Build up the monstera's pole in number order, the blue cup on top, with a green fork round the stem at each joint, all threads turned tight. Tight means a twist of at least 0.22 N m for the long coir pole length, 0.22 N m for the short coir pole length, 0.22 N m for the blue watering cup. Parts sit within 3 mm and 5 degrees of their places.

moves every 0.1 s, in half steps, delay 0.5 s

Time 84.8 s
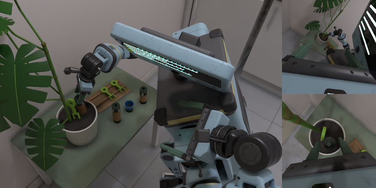C550 R429738443460591488472500596060e493716508 L522637342433547557541459581110e555668258

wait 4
R500476500500500500496
R500454500500498500500
R494452501500488500500
R489464505500478500500
R485478507500470500500
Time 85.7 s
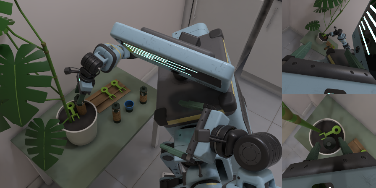C550 R429738443460591488472500596060e493716508 L522637342433547557541459581110e555668258

R483490507500464500500
R481496506499464502500
R482498504499464502500
R484500506500464500500
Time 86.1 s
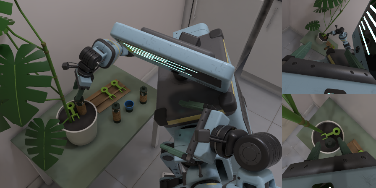C550 R428729443461591485464500593056e491711508 L522637342433547557541459581110e555668258

R484500508502464501500
R485500507502464501500
R485500507500464500500
R484500506500464500500
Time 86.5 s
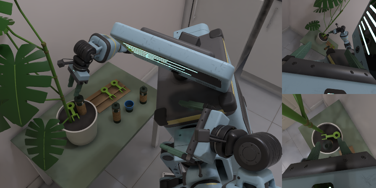C550 R424728444466591474440500580056e491709510 L522637342433547557541459581110e554668258

R484500506499464502500
R485502507499462502500
R487502508500464500500
R487504508502464501500
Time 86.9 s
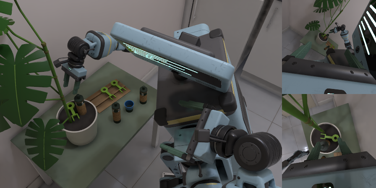C550 R421728446475591467420500560056e490707509 L522637342433547557541459581110e555668258

R487506505502464501500
R487510505500464500500
R487512508500464500500
R490520507500464500500
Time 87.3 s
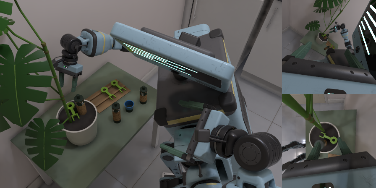C550 R418728448485590460407500536056e488705507 L522637342433547557541459581110e555668258

R491526506502464501500
R494538505502464501500
R496550502499464502500
R500562500500466500500
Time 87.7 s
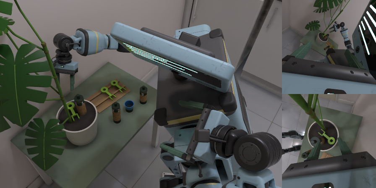C550 R415730449496591458400500509056e484702502 L522637342433547557541459582110e555668258

R503566500502470501500
R503550500502480501500
R503532500500486500500
R502516501
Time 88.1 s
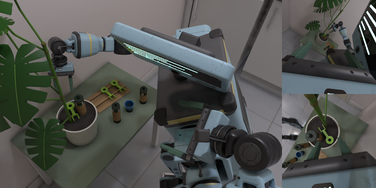C550 R413738450508590458402500482056e482701496 L522637342433547557541459582110e555668258

R500508500500496500500
R500504500
hold
hold
